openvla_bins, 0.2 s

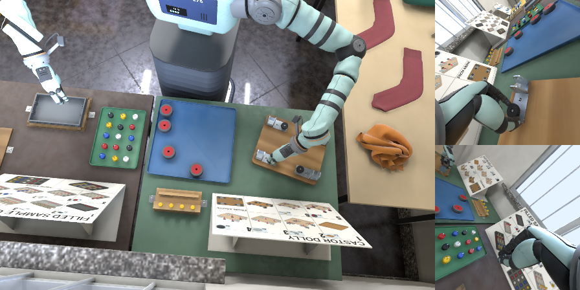R -469 -141 915, 0 47 88, 38 81 -44, 0, tips 12 34 104, 18 42 105, 4 41 105. L 208 51 1081, -5 31 95, 85 -48 20, 15, tips 13 -20 104, 13 -59 105, 5 -36 59. Base. Camera 1065, 6 -32 -94

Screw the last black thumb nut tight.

128 128 128 128 128 128 0 128 128 128 128 128 128 128 128 128 128 128 128 131 107 69 30 128 125 127 129 132 128 128 128 126 128 128 128
